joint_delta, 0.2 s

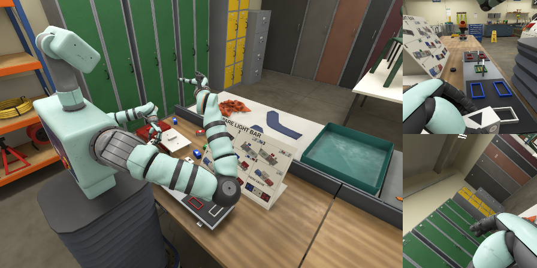R joints 37 62 -9 130 -110 34 -83, 413 -109 517, -5 99 12, 100 6 -4, 81, tips 13 -10 103, 18 89 104, 3 90 105. L joints 26 35 -26 93 132 -110 13, 331 130 105, -65 -19 -73, -28 96 0, 21, tips 13 -17 105, 17 -51 106, 3 -51 106. Torso joints 354. Base. Camera -142 -709 806, 59 57 -57, 69 -72 -1

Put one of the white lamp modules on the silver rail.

R499500500500500500500500 L509476457528516458514486t501485497i500509497m500505498 B500500500
